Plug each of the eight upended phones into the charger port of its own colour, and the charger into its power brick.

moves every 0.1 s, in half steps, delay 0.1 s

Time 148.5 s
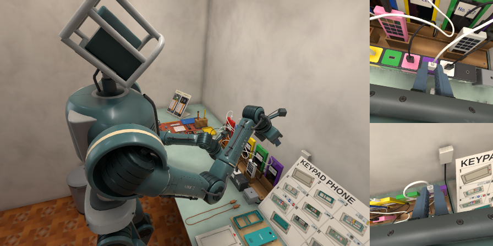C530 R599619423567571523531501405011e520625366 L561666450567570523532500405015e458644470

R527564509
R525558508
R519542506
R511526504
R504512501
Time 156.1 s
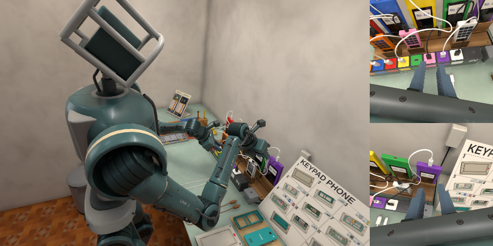C530 R580629413568570524564460435017e515636346 L547650456568570523495536407022e453637487

R422506463439436482500 L502504526557560519500
R426512475441436480500 L503504524558562522500
R437528500441438480500 L503504524558560522500
R446544524439438482500 L501504523559560520500
R452554543439438482500 L501506523557562519500
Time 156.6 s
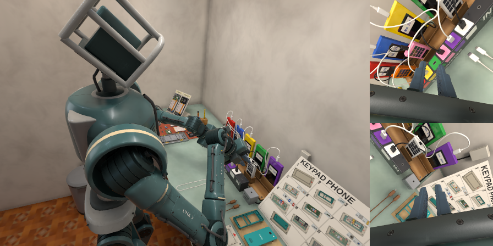C530 R561635410567570523570429511016e519633332 L547652462568570523442570457022e455624500

R453558552441438482500 L502506526556560521500
R454560554443438481500 L502504526558560522500
R455560552443436481500 L501502523559562520500
R455558552441438482500 L501504523557562519500
R455558552441438482500 L501504523557560519500e504454525
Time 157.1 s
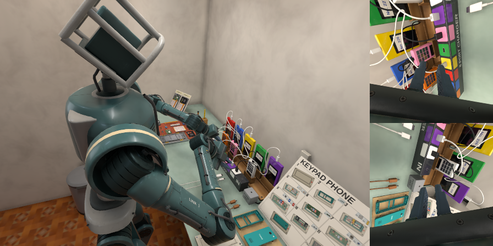C530 R549651425567570523529447580016e524628340 L547653469567570523427559535022e456612509

R457560553443438481500 L503504524559560520500
R460560550445438482500 L503504524558560522500
R470562540449444483500 L501504523554558520500
R484564528456454487500 L501502522551554517500
R499566516471470492500 L501502515540542513500
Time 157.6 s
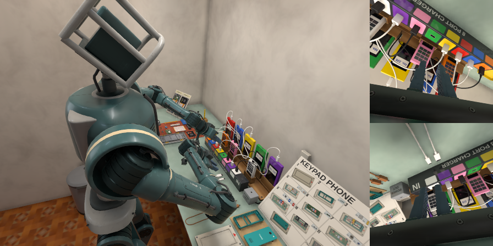C530 R540667436567570523478490597016e526625351 L548654475567571523452517586022e457603513

R510562508487486496500 L501502509524526510500
R509548503496494499500 L501500504511512504500
R506530502 L499500502
R502514501
hold
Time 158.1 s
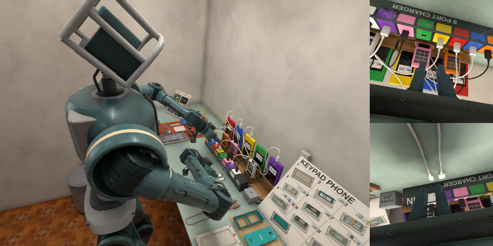C530 R542679438567571523467500595016e524626354 L548654477567570523468500595022e457600514

hold
R509510503
R521522507
R527532509
R528534510
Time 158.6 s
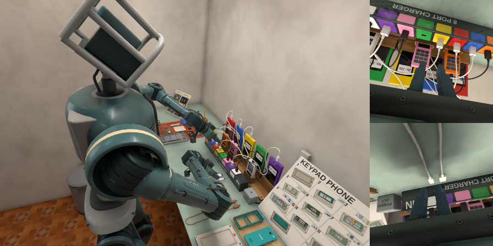C530 R545683439567571523468500595016e524626354 L548654477567570523468500595022e457600514

R525528508
R519522506
R513516504
R509512503
R506506502
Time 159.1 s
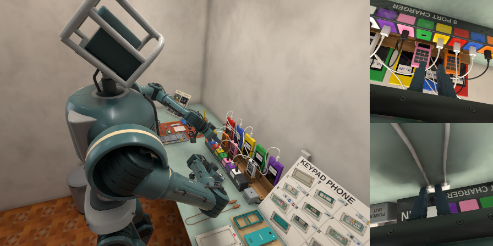C530 R550689441567571523468500595016e522627357 L548654477567570523468500595022e457600514

R504504501500500500485
hold
hold
hold
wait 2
R504494495
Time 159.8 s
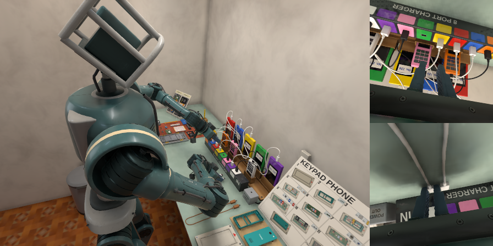C530 R551689441567570523467500594011e522627357 L548654477567570523468500595022e457600514

R504482489 L499500497
R504464476 L495504484
R504450455 L489512465
R506448430 L477526435
R508454408 L469534410
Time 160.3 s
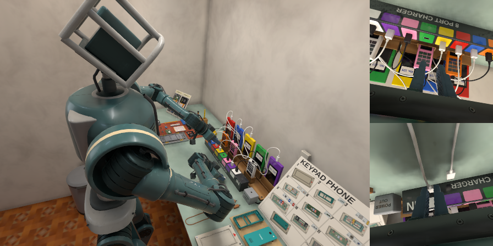C530 R551681434567571523467500594011e528624346 L546656471567570523467500595022e459604512

R510456394 L464538393499500502500
R509456391 L464540393
R508458393 L472546408
R508462399 L482550429
R506472424 L496558461
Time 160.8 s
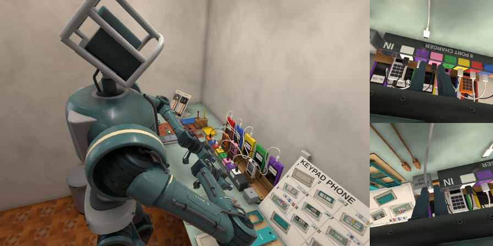C530 R554669405567571523467500594011e531615317 L538667445567571523467500595022e469618498

R505484453 L508560488
R503492480e501486479 L510548501500502500500
Re503492497 L507530504
hold
L500502500500500500500
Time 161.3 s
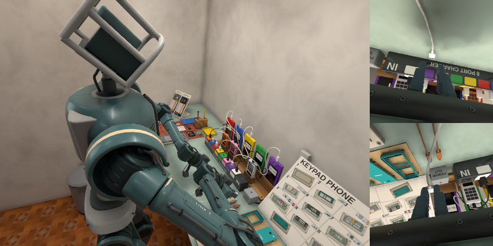C530 R554665396567571523467500595011e531612311 L539679442567571523468500595022e469622495

hold
hold
L509510503500494500500
L522522505500488500500
L529532508500484500500
L530534510500482500500
